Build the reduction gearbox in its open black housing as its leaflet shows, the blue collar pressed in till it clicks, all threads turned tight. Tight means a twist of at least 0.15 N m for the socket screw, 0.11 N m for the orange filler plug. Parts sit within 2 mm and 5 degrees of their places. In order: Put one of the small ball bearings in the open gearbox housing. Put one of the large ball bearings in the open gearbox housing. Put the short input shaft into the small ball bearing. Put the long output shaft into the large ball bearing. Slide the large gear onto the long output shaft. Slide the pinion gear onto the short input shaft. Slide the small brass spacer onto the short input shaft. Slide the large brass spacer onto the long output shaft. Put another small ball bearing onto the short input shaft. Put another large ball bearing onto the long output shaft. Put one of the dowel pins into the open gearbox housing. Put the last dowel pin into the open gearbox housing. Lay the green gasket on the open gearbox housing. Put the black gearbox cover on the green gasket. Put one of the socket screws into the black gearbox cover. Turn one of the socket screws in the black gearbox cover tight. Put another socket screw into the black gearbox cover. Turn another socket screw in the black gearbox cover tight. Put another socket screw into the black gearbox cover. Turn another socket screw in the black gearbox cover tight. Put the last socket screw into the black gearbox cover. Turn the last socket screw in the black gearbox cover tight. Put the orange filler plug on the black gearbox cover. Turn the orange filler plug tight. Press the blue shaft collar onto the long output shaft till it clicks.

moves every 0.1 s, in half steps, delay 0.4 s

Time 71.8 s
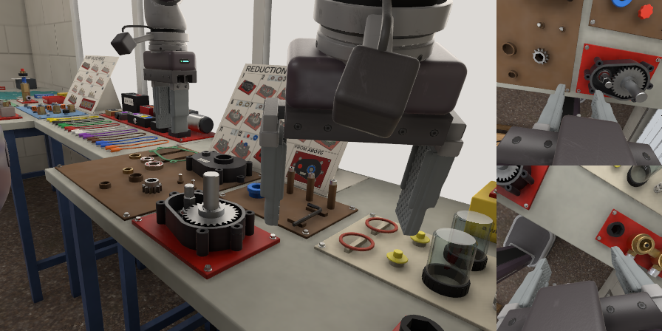C517 R522533316503595530600500490094e473426309 L467534411500600499567499426043e414431399

L486580518501504502500
L495572506503504500500
Re500502500 L497556500502504499500e532528514
L496536498
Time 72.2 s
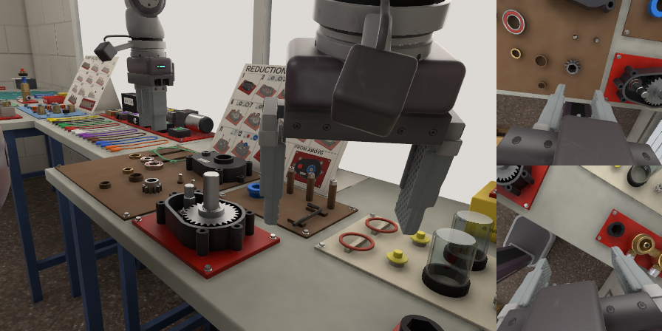C517 R522533316503595530600500490094e473426309 L455541426500600499565499424043e413434406

L496518501
hold
hold
hold
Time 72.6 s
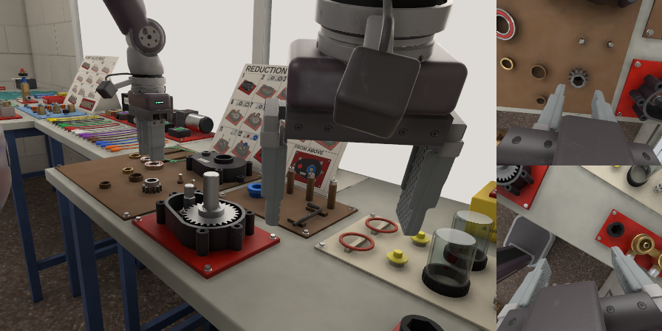C517 R522533316503595530600500490094e473426309 L454555427500600500563500422043e420440410

L497512500
L497526500
L496534501
L496538501
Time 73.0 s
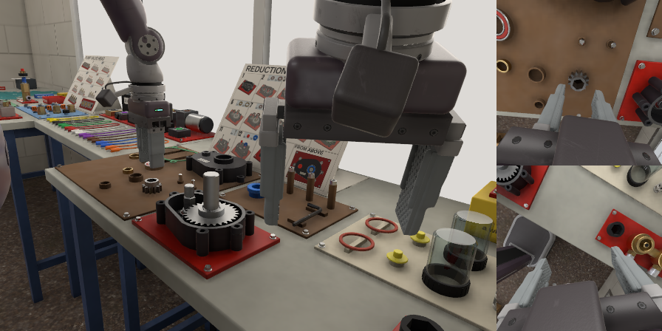C517 R522533316503595530600500490094e473426309 L454557427500600500563500422043e420441410

L497534500
L497526500
L497514500
hold
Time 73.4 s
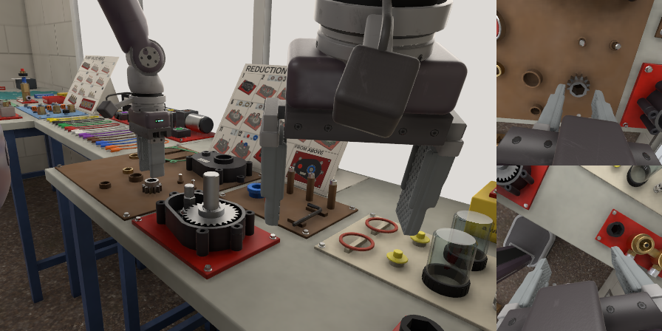C517 R522533316503595530600500490094e473426309 L454564427500600500563500422043e423446412

hold
L497498500500500500460
L497498500500500500460
L498498501500500500472
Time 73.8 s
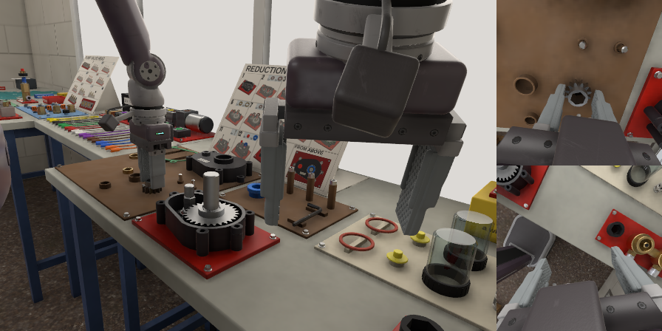C517 R522533316503595530600500490094e473426309 L454568427500600500563500422043e425449413

hold
hold
hold
hold
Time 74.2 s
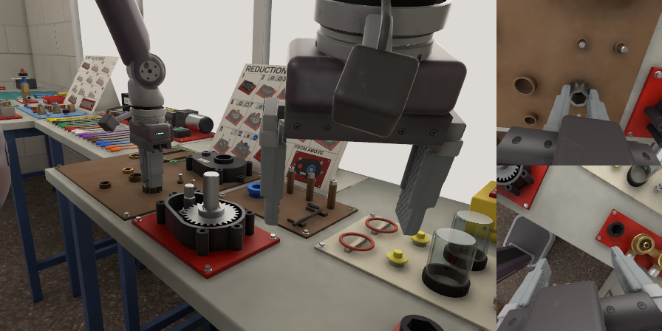C517 R522533316503595530600500490094e473426309 L454568427500600500563500422028e425449413

hold
L497488500
L497478500
L501468492500498500500
L508460484500494500500
L521458471500494500500
L529460455500492500500
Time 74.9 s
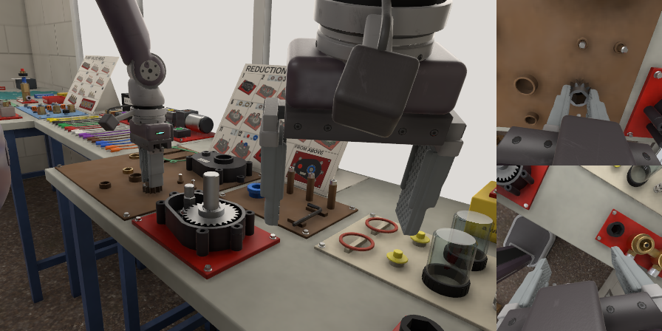C517 R522533316503595530600500490094e473426309 L454567427500600500563500422028e424447412

L539460441499490498500
L546460430497490500500
L551460427497490500500
L551460427500488500500
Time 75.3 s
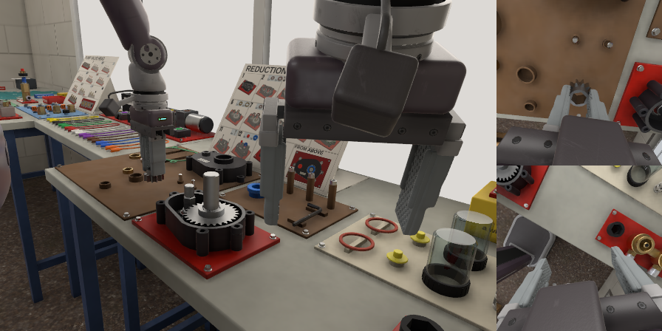C517 R522533316503595530600500490094e473426309 L458558422500600500566501425028e423442406

L548464429499488498500
L544470434499490498500
L538484443499492498500
L529500455499494498500
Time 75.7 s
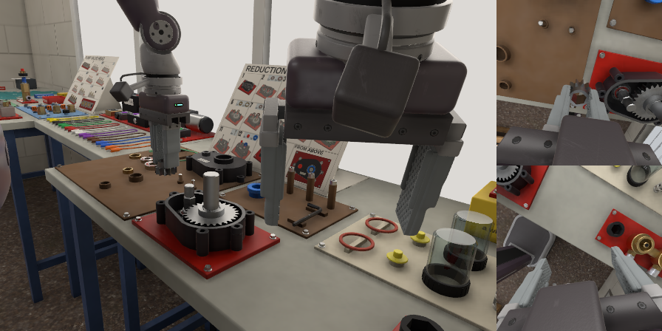C517 R522533316503595530600500490094e473426309 L469550407499600500572500431028e425439396

L516514474
L506518491499498498500
L499512498
hold
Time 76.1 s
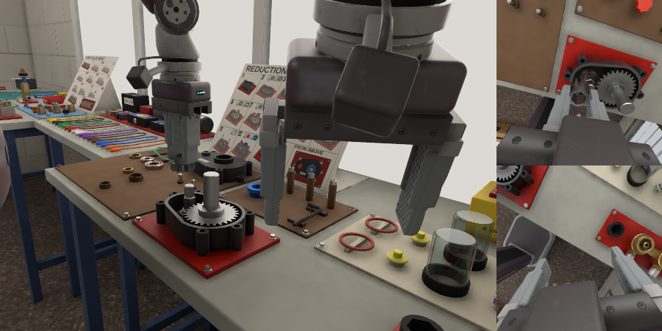C517 R522533316503595530600500490094e473426309 L478545393500600500577500436028e428441389

hold
hold
L497500500
L497504500
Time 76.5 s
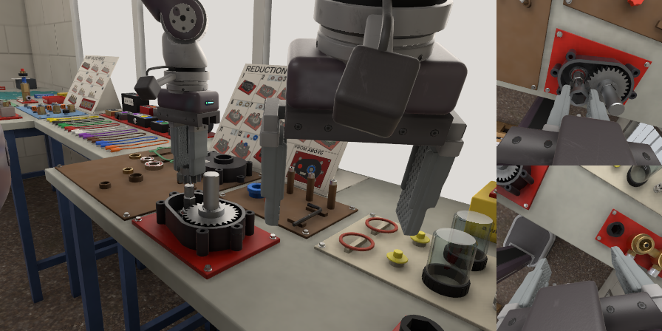C517 R522533316503595530600500490094e473426309 L480548391500600500578500437028e430443389

L496506501500498500500
L496508501
L498508501
L498508501
L497508500500498500500
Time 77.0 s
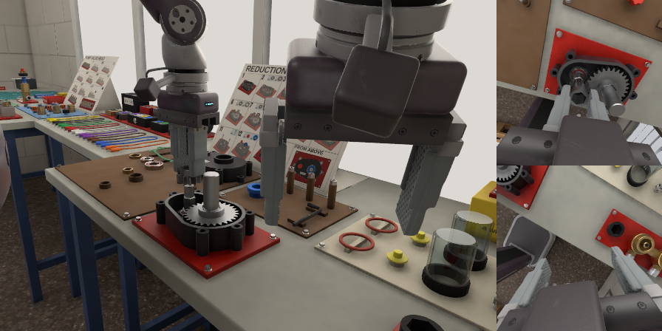C517 R522533316503595530600500490094e473426309 L480549391500600500578500438028e430443389

L497508500
L497508500
L497508500
L497508500
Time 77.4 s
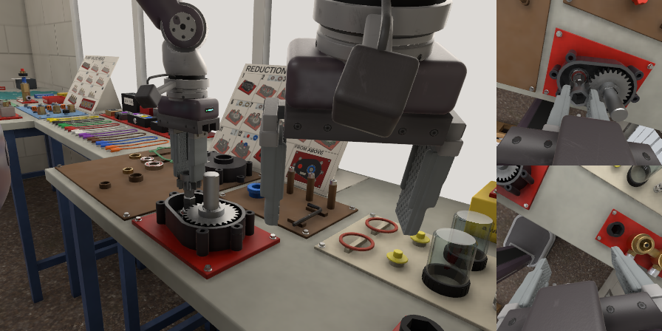C517 R522533316503595530600500490094e473426309 L480552391500600500579500438028e431445389

L497508500
L498508501
L498508501
L496508501
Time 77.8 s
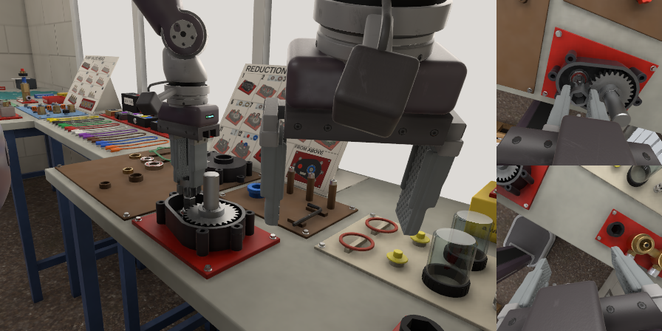C517 R522533316503595530600500490094e473426309 L480554391500600500579500439028e432446389

L497510500
L497510500
L497508500
L497508500
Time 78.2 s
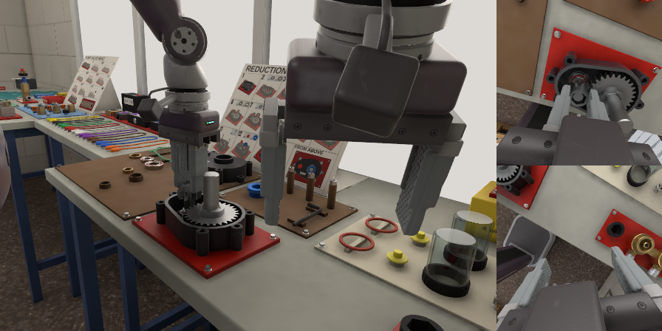C517 R522533316503595530600500490094e473426309 L480556391499600500579500439028e433447389

L497508500
L497508500
L497508500
L497506500
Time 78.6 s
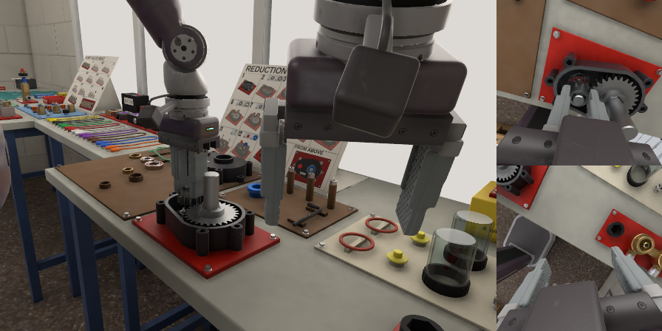C517 R522533316503595530600500490094e473426309 L480559391500600500579500439028e434449389

L497504500
hold
hold
L497498500500500500510
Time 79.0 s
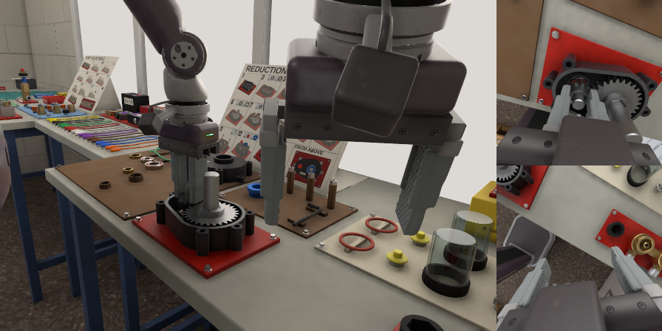C517 R522533316503595530600500490094e473426309 L480561391500600500579500439028e435450389

L497498500500500500509
hold
L497498500
hold
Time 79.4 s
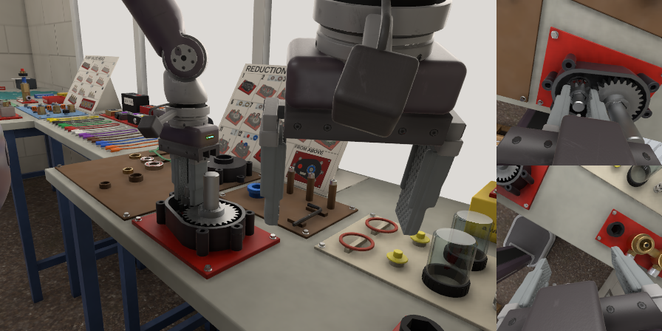C517 R522533316503595530600500490094e473426309 L480561391500600500579500439028e435451389

hold
L497484500
L497468500
L495448503
L490438510500502500500
L471446535
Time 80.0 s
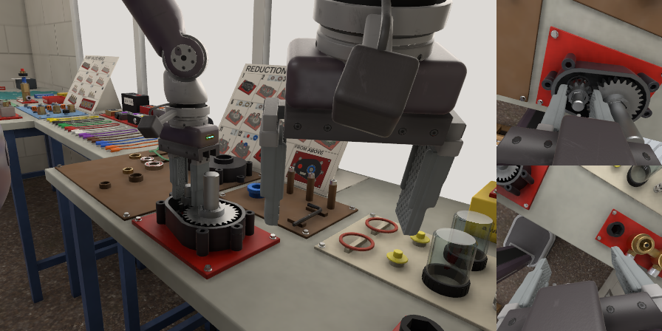C517 R522533316503595530600500490094e473426309 L480561391500600500579500439037e434450389

L452462564500504500503
L441480579
L436494582500504500500
L436498582501506502500
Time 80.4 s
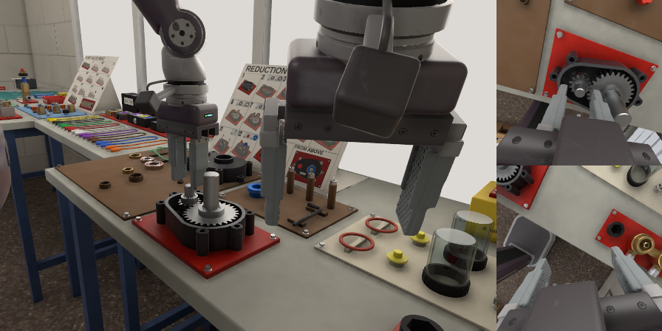C517 R522533316503595530600500490094e473426309 L478550393500600500578500438037e428442391

L434498584501506502500
L433500585501504502500
L435500585501504502500
L435500585501504502500
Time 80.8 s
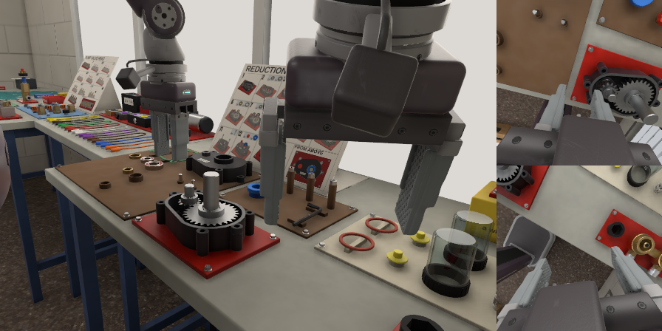C517 R522533316503595530600500490094e473426309 L466546410501600499577499436040e420436400

L434500584501504502500
L434500584501504502500
L433502585503504500500
L436512582503504500500
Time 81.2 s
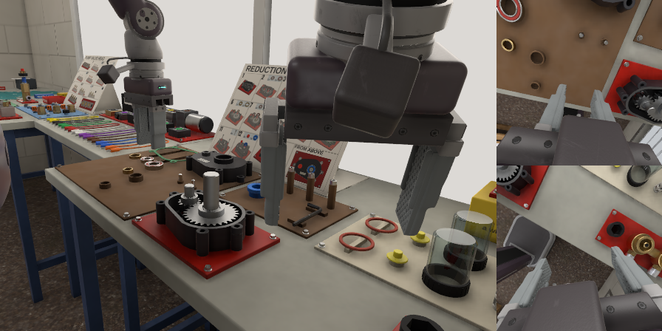C517 R522533316503595530600500490094e473426309 L452546428500600499574499433040e413434410

L443524575501506502500
L461544549
L480558524503502500500
L493552507503502500500
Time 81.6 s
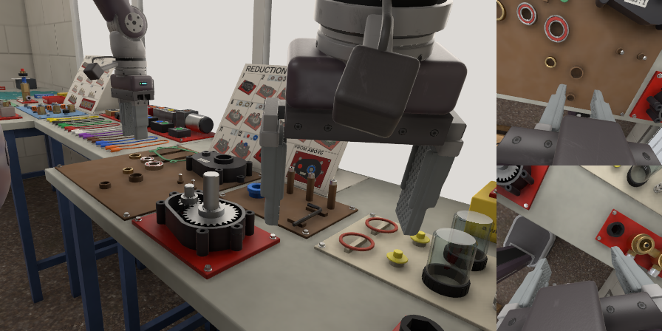C517 R522533316503595530600500490094e473426309 L438547446501600499572499431040e406435420

L498536501
L496520498
hold
L497500500500502500500
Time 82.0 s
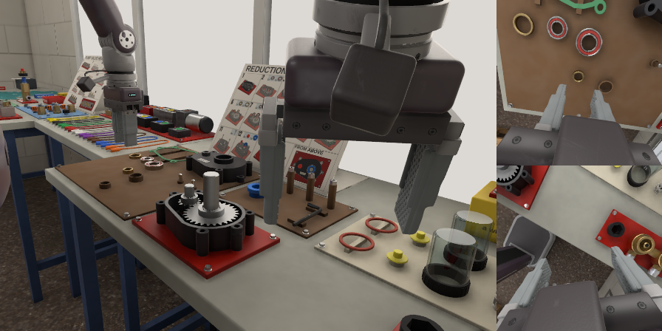C517 R522533316503595530600500490094e473426309 L432557455500600499570499429040e407442427

hold
hold
L499510498
L499524498
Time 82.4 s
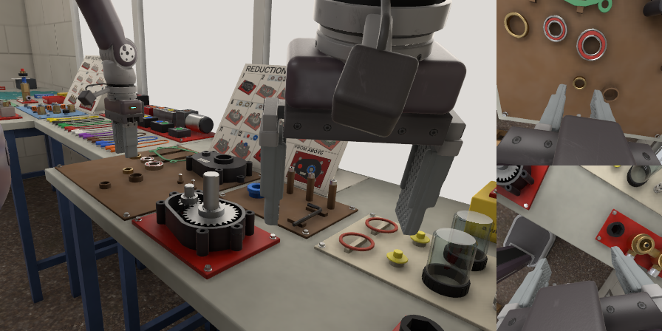C517 R522533316503595530600500490094e473426309 L432561455500600500570500428040e408443428

L500534500
L500538500
L499534498
L497524500
